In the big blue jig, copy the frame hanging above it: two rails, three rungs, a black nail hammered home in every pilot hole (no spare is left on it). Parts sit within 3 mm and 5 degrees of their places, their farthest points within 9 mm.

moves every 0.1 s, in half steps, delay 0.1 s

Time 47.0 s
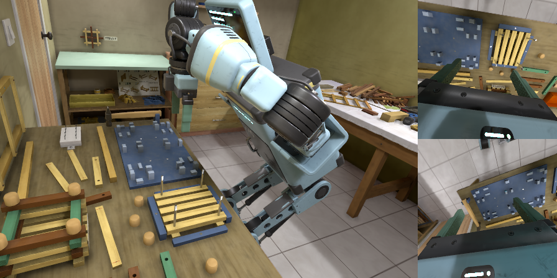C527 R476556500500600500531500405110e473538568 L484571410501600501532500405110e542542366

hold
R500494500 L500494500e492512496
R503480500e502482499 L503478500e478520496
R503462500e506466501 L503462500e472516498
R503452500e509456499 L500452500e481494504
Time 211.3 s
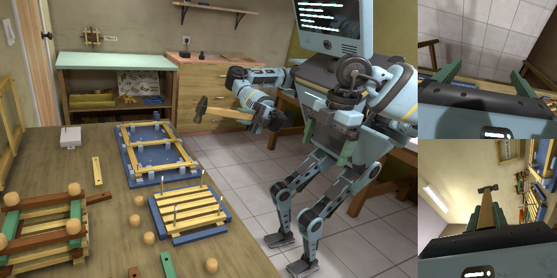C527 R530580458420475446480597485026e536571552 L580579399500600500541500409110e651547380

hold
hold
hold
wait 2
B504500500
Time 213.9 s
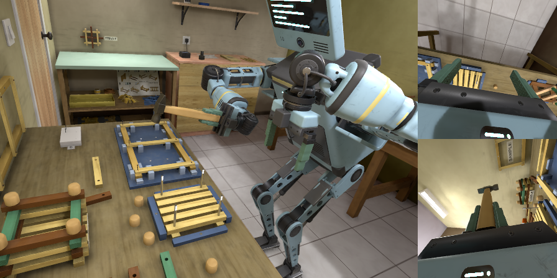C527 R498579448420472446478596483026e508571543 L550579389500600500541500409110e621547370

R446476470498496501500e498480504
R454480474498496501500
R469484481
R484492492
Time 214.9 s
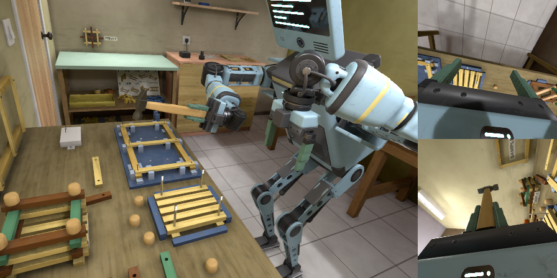C527 R486585441420485442489599490026e508570543 L550579389500600500541500409110e621547370

R507570503513500483500e500518503
R524344520469500542500e494454512
R508452504493500507500e496478508
R485660486528500460500e507548490
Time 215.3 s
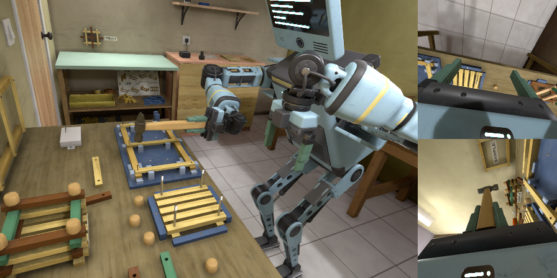C527 R488587441420489442492599492026e507570543 L551579390500600500541500409110e621547370

R495554496507500490500e502520499
R517344517470500544500e494456512
R508450504496500508500e496480505
R488660487530500459500e507550490
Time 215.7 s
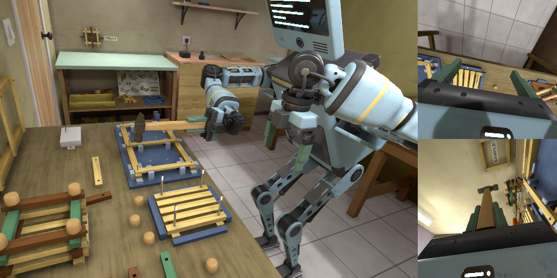C527 R488588442420489441491599493026e507571543 L551579390500600500541500409110e621547370

R494554495507500490500e502518496
R514344517467500543500e494454512
R505450504495500506500e496480505
R488660487531500458500e507548490
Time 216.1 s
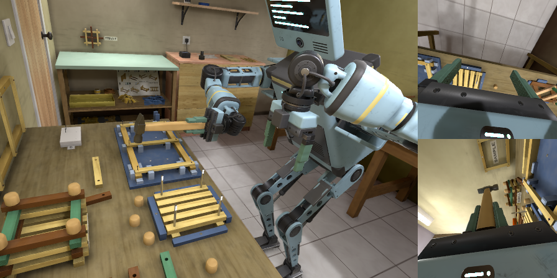C527 R488588442420489441492599492026e507571543 L551579390500600500541500409110e621547370

R497556495509500489500e502520496
R514346517469500542500e494454509
R505452504493500505500e496480505
R488660487529500457500e508550487
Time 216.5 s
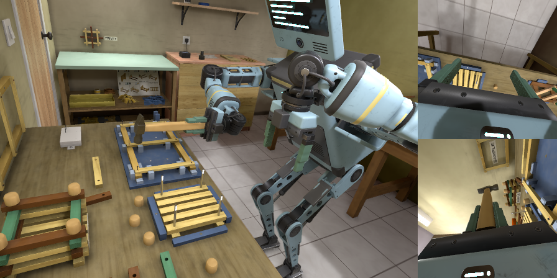C527 R488588442420490441493599493026e507571543 L551579389500600500541500409110e621547370

R497554495507500490500e502518496
R514348517470500544500e494456512
R505450504496500505500e498480504
R488660487530500459500e508550487
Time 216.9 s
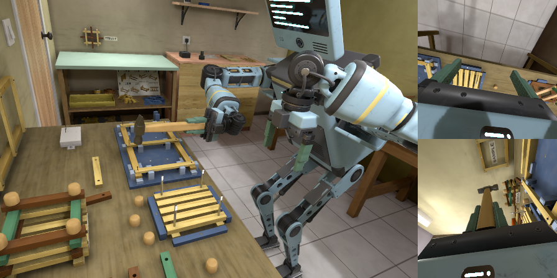C527 R488588442420490441493600493026e507571543 L551579390500600500541500409110e621547370

R497556495507500490500e502522496
R514348517469500542500e494458512
R505452504495500506500e498478501
R488662487530500459500e508546487
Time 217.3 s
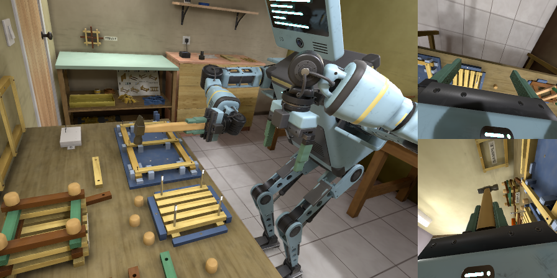C527 R488589442420490441493600493026e507571543 L551579390500600500541500409110e621547370

R497554495507500490500e502520496
R514348517469500542500e494458509
R506450505495500506500e496478505
R489660488530500459500e508548487
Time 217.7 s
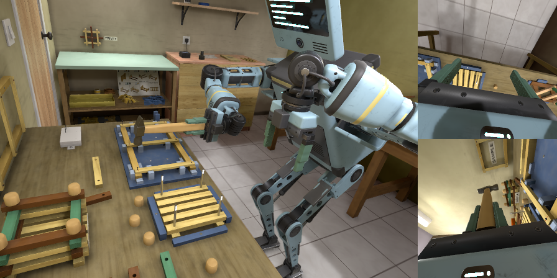C527 R488589442419491441493600494026e507571543 L551579390500600500541500409110e621547370

R497554495507500490500e504522492
R516348516469500542500e494458512
R505450504495500506500e496478505
R488658487528500460500e508548487
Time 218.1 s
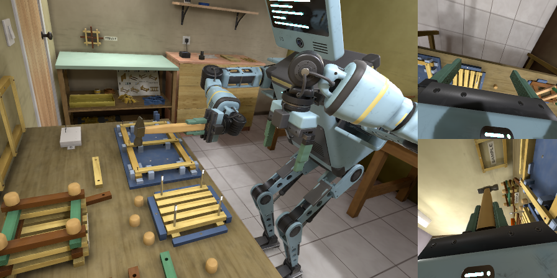C527 R488589442419491441493600494026e507571543 L551579389500600500541500409110e621547370

R495554496506500491500e504522492
R514348517469500542500e494456512
R505450504495500506500e496480505
R488660487530500459500e508550487
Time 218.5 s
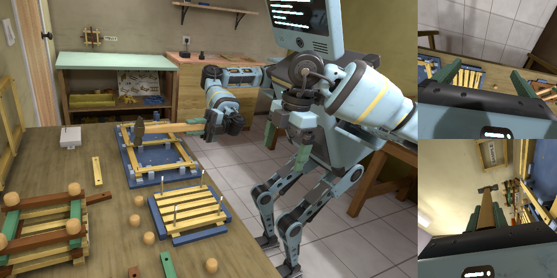C527 R488589441419490441493600493026e507571543 L551579390500600500541500409110e621547370

R497556495507500490500e502518496
R517348517469500542500e494454512
R506450505495500506500e498480501
R488660487530500459500e508548487
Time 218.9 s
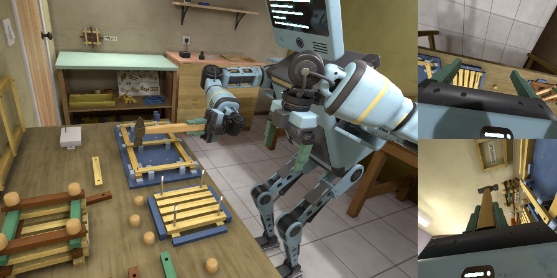C527 R488589442419491442493600494026e508571543 L551579390500600500541500409110e621547370

R495556496507500490500e502522496
R514348517469500542500e494458512
R505450504495500506500e498480501
R488658487528498460500e508546487
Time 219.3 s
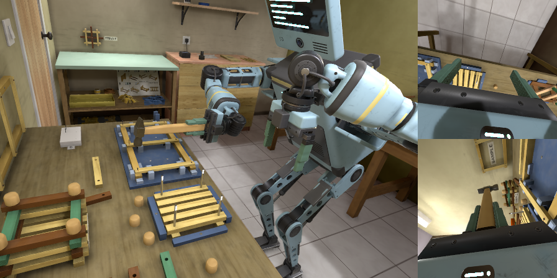C527 R488589441419491442493600494026e508571543 L551579390500600500541500409110e621547370

R497556495507500490500e502522496
R514348517469502542500e494458509
R505452504495500506500e498480501
R488658487528498460500e508546487
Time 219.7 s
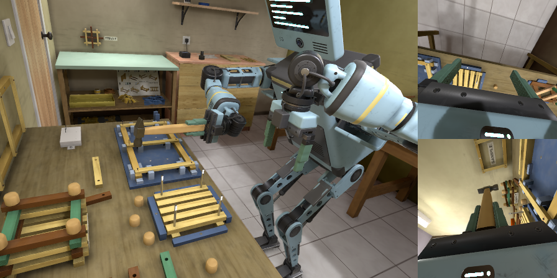C527 R488590441419491441493600494026e508571543 L551579390500600500541500409110e621547370

R496556498507500490500e502522496
R518322519463502548500e494452509
R525298521465500544500e494434509
R517414513482500523500e498474504
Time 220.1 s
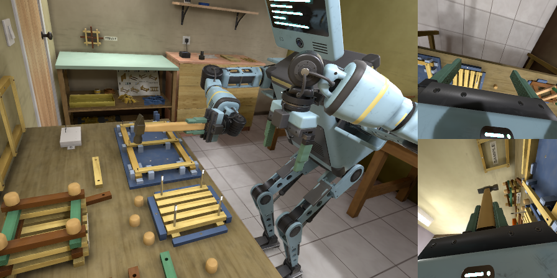C527 R490577443421476443482597485026e507568544 L550579389500600500541500409110e621547370

R501494502
hold
hold
hold
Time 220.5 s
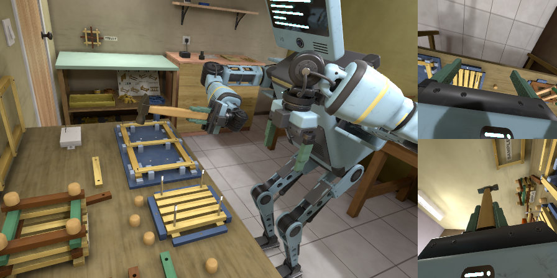C527 R490577443421475443481597484026e507567544 L550579389500600500541500409110e621547370

hold
hold
R482650486528498463500e504546495
R475750479548498436500e509574489
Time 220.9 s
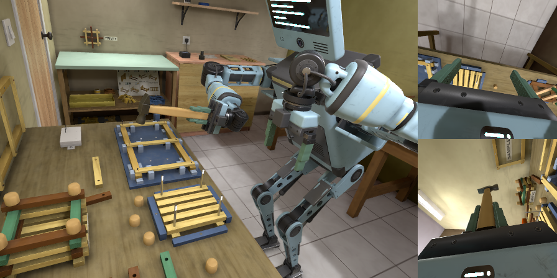C527 R488588442420488442491599492026e507570543 L550579389500600500541500409110e621547370

R497566500511500485500e502522499
R520342520469500542500e494454512
R506450505493500507500e496482508
R488660487530500459500e508548487
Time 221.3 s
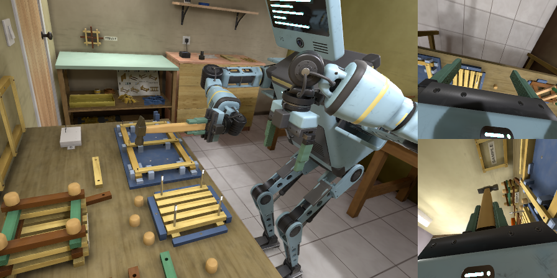C527 R488589442420490441493600493026e507571544 L551579390500600500541500409110e621547370

R497556495509500489500e503520493
R516344516469500542500e494454509
R505450507495500506500e498482504
R488658487530500459500e508548487
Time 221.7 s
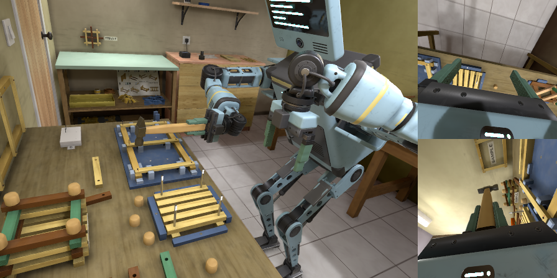C527 R488590442420491441493600493026e507571544 L551579390500600500541500409110e621547370

R495554496507500490500e502518496
R514346517469500542500e494454509
R506450505495500506500e498480501
R490658485530500459500e508550487
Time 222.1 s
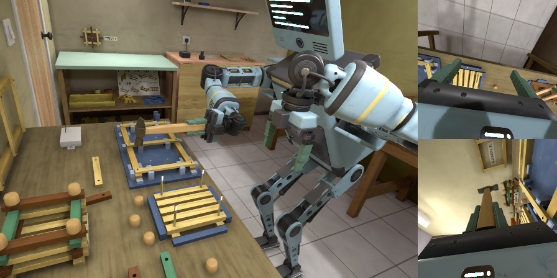C527 R488590442420491441494600494026e507571544 L551579390500600500541500409110e621547370

R495552496507500490500e502520496
R514346517469500542500e494454512
R506448505495500506500e498478501
R488658487530500459500e508548487
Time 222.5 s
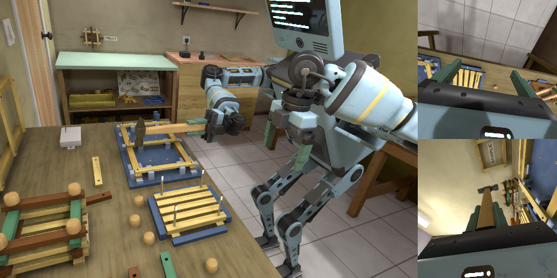C527 R488590442420491441494600494026e507571544 L551579390500600500541500409110e621547370

R495554496507500490500e502520496
R516346518467500543500e494456512
R506450505493500507500e498480501
R488658487530498459500e508548487
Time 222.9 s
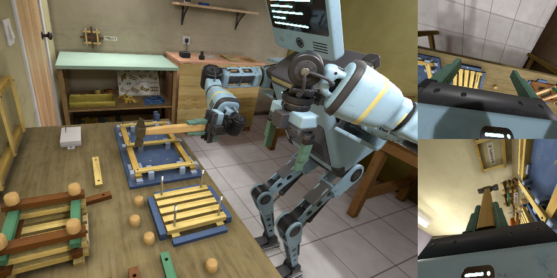C527 R488590442420491441494600493026e507571544 L551579390500600500541500409110e621547370

R497554495507500490500e502520496
R514346517469502542500e494456509
R505450504495500506500e498482501
R488658487528498460500e508548487
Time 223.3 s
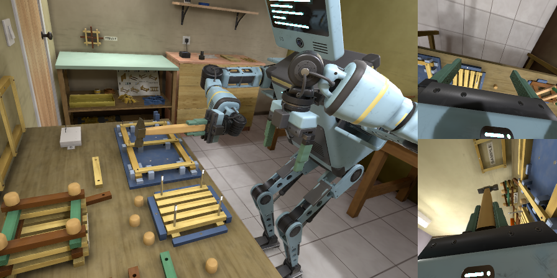C527 R488590442420491441494600494026e507571544 L551579389500600500541500409110e621547370

R495558496507500490500e502520496
R516346518469502542500e494456509
R506450505495500506500e498480501
R488660487530498459500e508550487
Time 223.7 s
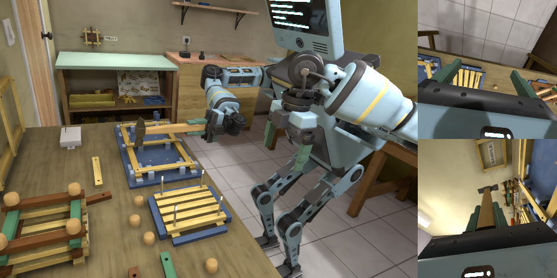C527 R488590442420491441494600493026e507571544 L551579390500600500541500409110e621547370

R494556495507500490500e502520496
R514346517469500542500e494456512
R505450504495500506500e498480501
R488660487530500459500e508548484
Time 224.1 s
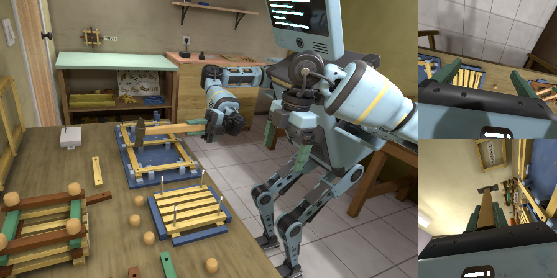C527 R488590442420491441493600493026e507571544 L551579390500600500541500409110e621547370

R497558495509500489500e502522496
R517320520464500550500e494448512
R524298523465500547500e494434512
R517416513e500476500
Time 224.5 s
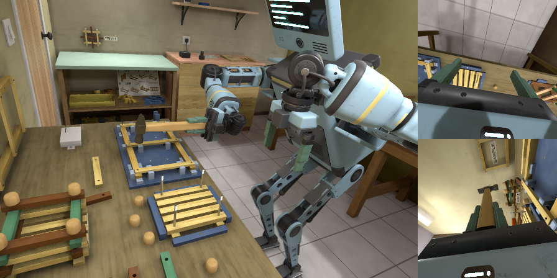C527 R490578444422476443482597485026e507567544 L550579389500600500541500409110e621547370

R503496500497500502500e500502497
R496500498e500504497
Re500502497
R501496502496500505500
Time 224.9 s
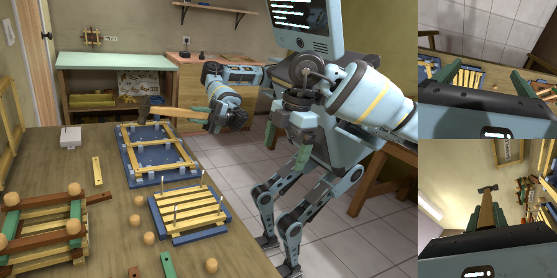C527 R490577444422476443482597485026e507567544 L550579389500600500541500409110e621547370

hold
R500500500498500504500
R500498500498500504500
hold
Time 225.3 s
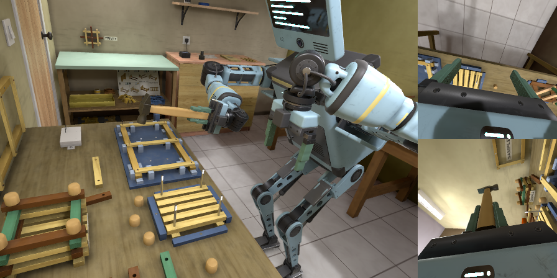C527 R490577444422475443480597484026e507567544 L550579389500600500541500409110e621547370

hold
R495496511498500504500
R489496525
R478494545e491490543
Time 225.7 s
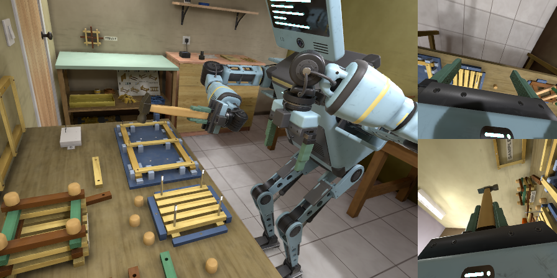C527 R489577447422474443479597484026e506567547 L550579389500600500541500409110e621547370

R471492560497502502500e490486559
R466488573e490486576
R462490584e494488588
R460490588e499490594
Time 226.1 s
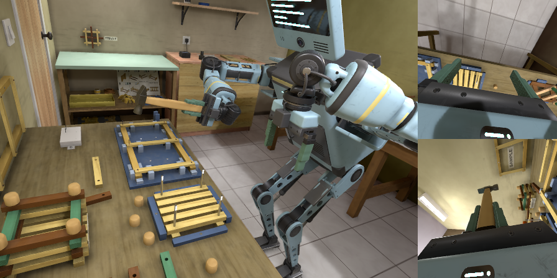C527 R482576462422474443480597484026e505564563 L550579389500600500541500409110e621547370

R461488587e504488591
R466492576
R471488563
R478492545
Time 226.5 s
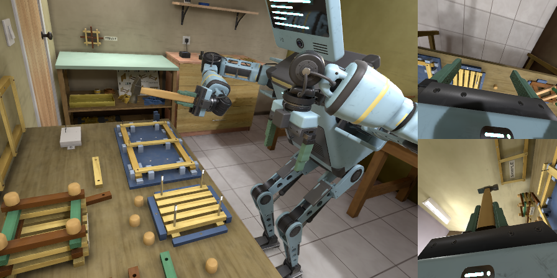C527 R475574478422474443480596483026e506562581 L550579389500600500541500409110e621547370

R487496529498504501500
R493496515
R498496504498500504500
hold
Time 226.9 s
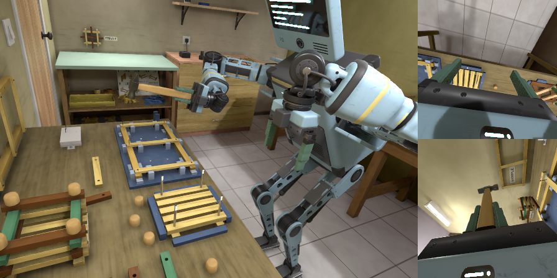C527 R473574482421474444479596484026e507562585 L550579389500600500541500409110e621547370

hold
hold
R502496499
hold
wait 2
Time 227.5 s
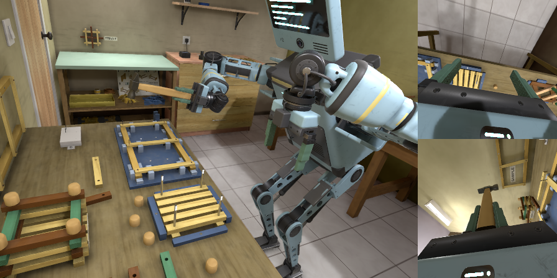C527 R473574482421474444479596484026e507562585 L550579389500600500541500409110e621547370

hold
hold
R501496502
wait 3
R483650480528500463500e493520473
R473752470547500435500e489536454
R496574491511500485500e496516488
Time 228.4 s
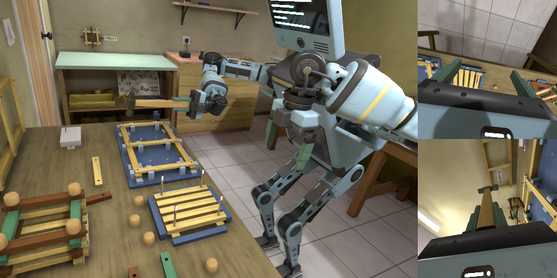C527 R470600479419504442504600502026e506566580 L550579389500600500541500409110e621547370

R519344516468500545500e505478528
R506450505494500509500e501482509
R488660487529500457500e494528467
R494556495507500490500e498514497
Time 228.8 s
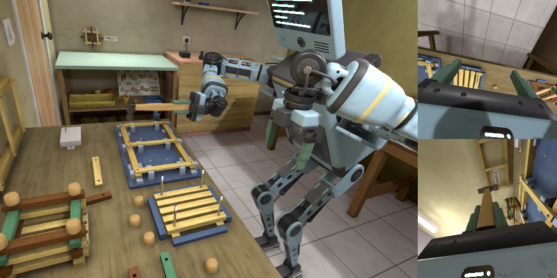C527 R470601479419504442504600502026e506566580 L551579390500600500541500409110e621547370

R514344517468500545500e506476525
R507450507493502507500e501486509
R490658485529500457500e494532475
R495554493507500490500e498516497
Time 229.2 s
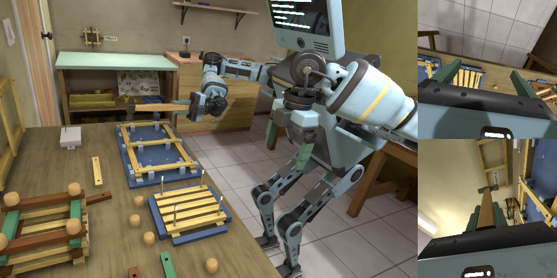C527 R470601479419505442504600502026e506566580 L551579390500600500541500409110e621547370

R514346517468500545500e506478525
R506452505494500509500e501484509
R490658485530500459500e494530467
R497554495507500490500e498516494
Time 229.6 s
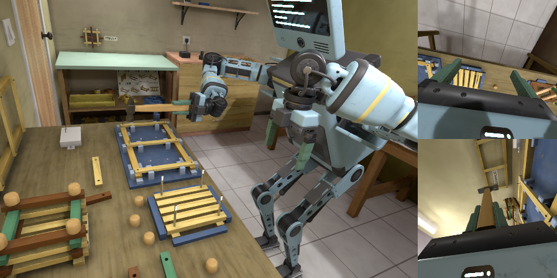C527 R470601479418504442504600502026e506566580 L551579390500600500541500409110e621547370

R514346517469500542500e507476530
R505450507495500506500e502482513
R490658485530500459500e493530470
R495558493507500490500e497518490
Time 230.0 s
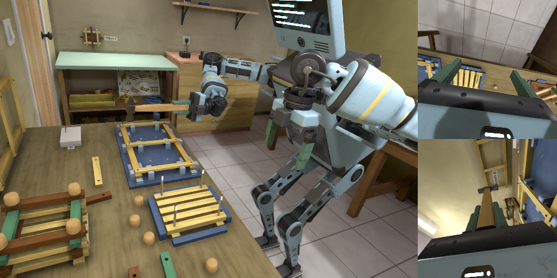C527 R470601479419505442504600503026e506566580 L551579390500600500541500409110e621547370

R514346517469500542500e507478527
R506452508493500507500e503486510
R491658487528500460500e493530470
R495558493507500490500e497514492
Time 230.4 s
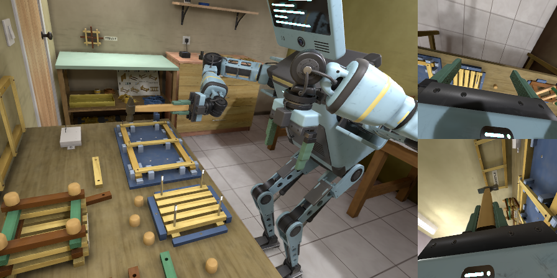C527 R470601479419505442504600502026e506567580 L551579390500600500541500409110e621547370

R514346517469500542500e506476523
R506452508495500506500e503484510
R491658487530500459500e494530467
R495554493507500490500e497516490
